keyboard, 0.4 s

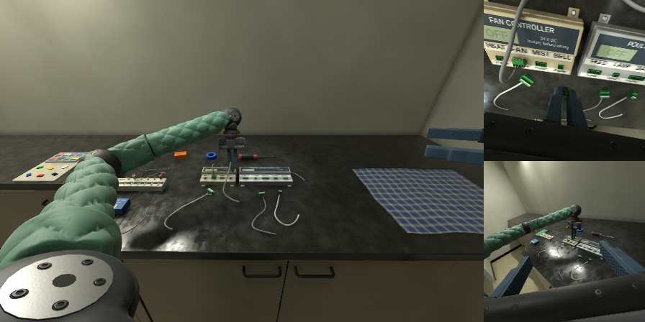R 367 158 343, -75 18 64, 66 2 75, 110. L -42 449 729, 2 91 -42, 100 -5 -7, 9. Camera 540, 0 50 86, 100 0 0

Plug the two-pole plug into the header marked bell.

L> a8 f20 w11 k10 q3 j3 x9
